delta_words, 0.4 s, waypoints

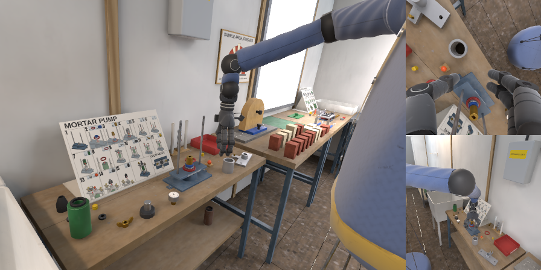R 121 381 947, 0 100 -2, 21 -2 -98, 60, tips 0 -42 177, 15 40 178, -15 41 178. Base. Camera 528, 3 33 94, 100 -9 0

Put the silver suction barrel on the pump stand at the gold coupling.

R right 48 down 42 away 62 tipaway 1 ccw 1 close 1t500500500i500500500m500500500 B500500500
